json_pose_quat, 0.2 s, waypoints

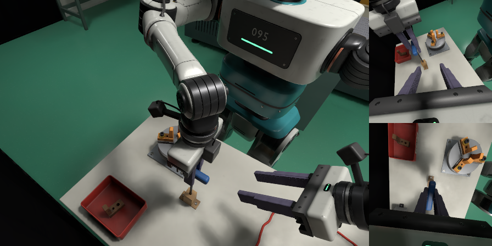R 480 97 156, 1 0 -100, -98 -21 -1, 17. L 412 217 189, 11 -72 -68, -99 -4 -11, 60. Base. Camera 668 251 634, -46 -46 -76, -72 69 2
{"right": {"position": [0.480, 0.097, 0.156], "rotation": [0.002, -0.779, 0.627, -0.002], "gripper": 0.017}, "left": {"position": [0.412, 0.217, 0.189], "rotation": [0.238, 0.647, -0.649, 0.320], "gripper": 0.060}, "base": [0.000, 0.000, 0.000]}

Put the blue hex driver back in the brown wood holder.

{"right": {"position": [0.480, 0.097, 0.151], "gripper": 0.000}}
